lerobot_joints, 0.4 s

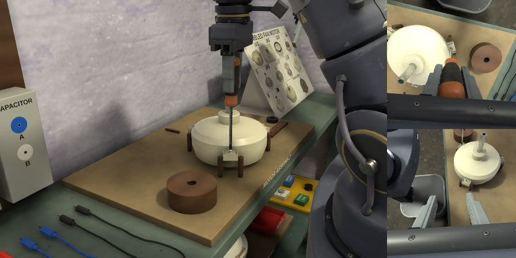R joints 72 9 37 97 15 90 -127, 330 -342 277, 1 70 -71, 100 0 1, 46. L joints -25 35 24 96 -29 70 -112, 382 -33 231, 1 0 -100, -13 99 0, 29. Torso joints 542. Base. Camera 60 577 405, 53 -77 -37, -83 -56 -3
{"right_j1.pos": 71.7, "right_j2.pos": 9.3, "right_j3.pos": 36.5, "right_j4.pos": 97.0, "right_j5.pos": 14.6, "right_j6.pos": 89.6, "right_j7.pos": -127.0, "right_grip.pos": 42, "left_j1.pos": -24.6, "left_j2.pos": 34.7, "left_j3.pos": 23.5, "left_j4.pos": 95.9, "left_j5.pos": -29.3, "left_j6.pos": 69.9, "left_j7.pos": -112.0, "left_grip.pos": 26, "t1.pos": 541.9, "forward.pos": 0.0, "left.pos": 0.0, "turn_left.pos": 0.0}

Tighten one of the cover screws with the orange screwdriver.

{"right_j1.pos": 71.7, "right_j2.pos": 9.2, "right_j3.pos": 36.5, "right_j4.pos": 97.1, "right_j5.pos": 14.6, "right_j6.pos": 89.6, "right_j7.pos": -127.1, "right_grip.pos": 42, "left_j1.pos": -26.2, "left_j2.pos": 34.0, "left_j3.pos": 21.4, "left_j4.pos": 95.4, "left_j5.pos": -27.5, "left_j6.pos": 70.1, "left_j7.pos": -102.4, "left_grip.pos": 0, "t1.pos": 541.9, "forward.pos": 0.0, "left.pos": 0.0, "turn_left.pos": 0.0}
